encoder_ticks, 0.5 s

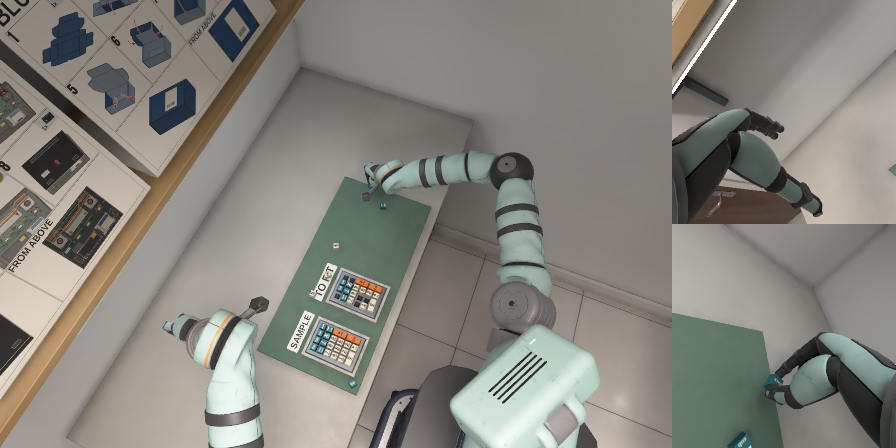R joints 61 91 -81 91 70 -56 97, 494 -561 904, 0 0 -100, 70 -71 0, 5, tips 13 27 105, 13 51 106, 6 37 59. L joints 121 45 -69 72 119 -111 89, 568 70 1302, 0 0 -100, -100 0 0, 81, tips 13 10 103, 18 -89 104, 3 -90 105. Torso joints 264. Base. Camera 262 160 2113, 20 -41 -89, -92 -40 -3
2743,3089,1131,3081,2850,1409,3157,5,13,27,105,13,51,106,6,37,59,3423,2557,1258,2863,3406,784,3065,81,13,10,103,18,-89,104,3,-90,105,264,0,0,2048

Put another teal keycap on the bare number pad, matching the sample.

2724,3157,1139,3132,3054,1703,2462,0,13,31,105,14,48,105,6,37,59,3422,2556,1258,2861,3405,785,3064,81,13,10,103,18,-89,104,3,-90,105,264,0,0,2048
